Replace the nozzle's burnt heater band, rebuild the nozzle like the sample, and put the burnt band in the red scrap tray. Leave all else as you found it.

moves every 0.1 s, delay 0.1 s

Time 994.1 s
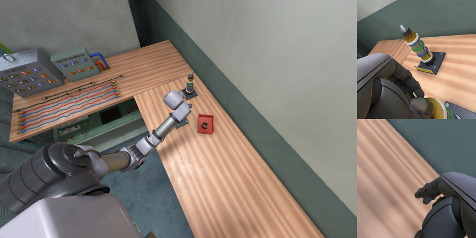C563 R596693181500600500574500567096t515488623i526605624m505606625r484606622l460602603e530616105 L504668365500600500481500402024t515475624i522435626m505436625r488459557l473462553e451649282 E548562

L500501499500528501500
L500501499500533500500m500518491r500499499l500499499
L499501500500534500500t501460482m500517492r500499499l500499499
L498500501500534500500
L498500500500533500500t497461482i498522491
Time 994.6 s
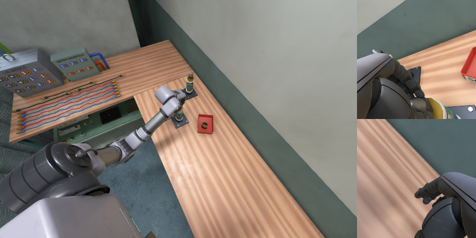C563 R596693181500600500574500567096t515488623i526605624m505606625r484606622l460602603e530616105 L504668365499600501437500423021t521474624i522438625m505437625r488457556l472460551e439647289 E548562

L498500501500534500500
L498500501499530500500t493462483m500518491
L498500501499522499500
L500500500500491500500t489463484m500519491
hold
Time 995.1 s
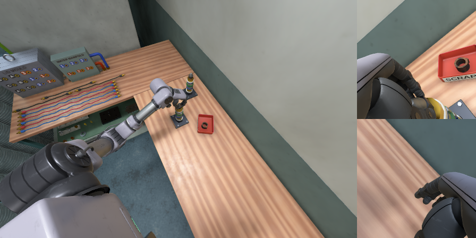C563 R596693181500600500574500567096t515488623i526605624m505606625r484606622l460602603e530616105 L504668365500600500409500458020t525472623i522438625m505437625r488457556l472460551e428640299 E548562

L499500501
Lt492463483i498520492m500520490
hold
Lt495478493i499511496m500512495
L498499502t499498500i500501500m500501500
Lt500501500i500499500m500499500
hold
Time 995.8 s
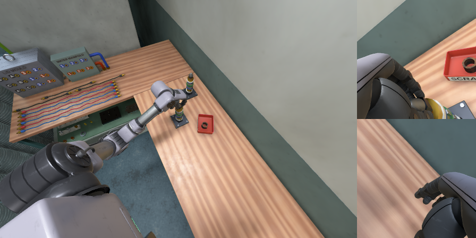C563 R596693181500600500574500567096t515488623i526605624m505606625r484606622l460602603e530616105 L505668364500600501416500446022t522474624i522438626m505436626r488457556l472460551e430642296 E548562

Lt499500500m500499500
Lt499500500i500500499
L500498501t499504499i500497499m500496499
L500493501t496506499i501490499m500492499r500502504l500501504
L499484501t493510500i501486500m500490500r500501505l501502505
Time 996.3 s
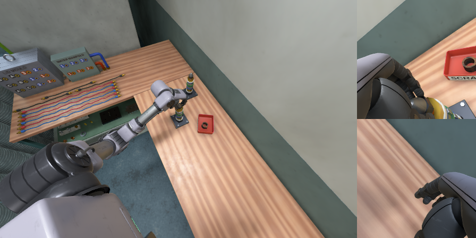C563 R596693181500600500574500567096t515488623i526605624m505606625r484606622l460602603e530616105 L504667365499600501416500446033t521479624i522432625m505430625r488458556l472460552e430642297 E548562

L499473500t494510500i501487500m500490500r500501505l501502506
L493465501t497509500i501490500m500490500r500501506l500501504
L481462503t499509500i501491500m500490500r500501505l500500503
L470464505t500509500i501491500m500490500r500501504l500500502
L468471505t500505500
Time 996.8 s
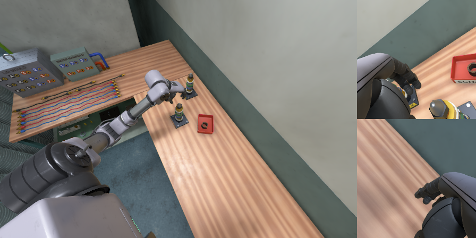C563 R596693181500600500574500567096t515488623i526605624m505606625r484606622l460602603e530616105 L499651366499600501416500446061t515492624i524415625m505415625r489460565l473462558e423636304 E548562

L472478503
L481486502
L490492501
L497497500
hold
